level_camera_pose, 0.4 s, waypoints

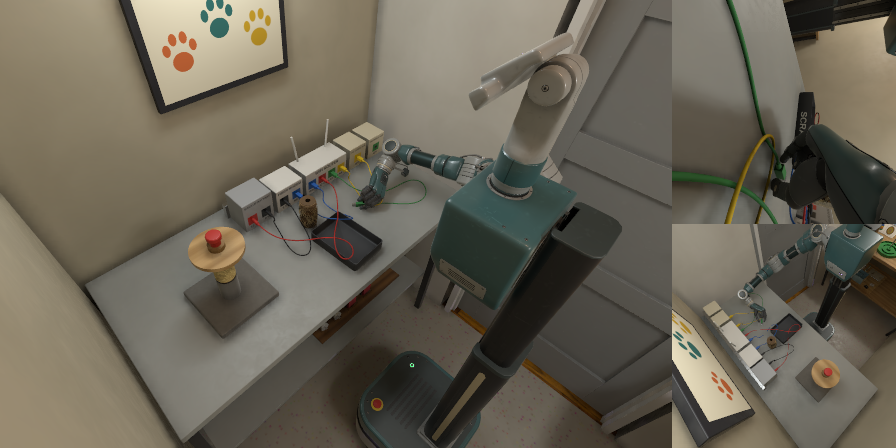R 117 949 1009, -70 70 -11, 14 0 -99, 13, tips 15 27 124, 15 67 125, 6 43 74, -10 40 66, -21 39 60. Base. Camera 961, 2 73 69, 100 -2 0
R529737502430570489514500401013t500500500i500500500m500500500r500500500l500500500 B500500500

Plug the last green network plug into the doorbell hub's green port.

R529737502430570489514500401008t500503501i500496500m500501499l501500500
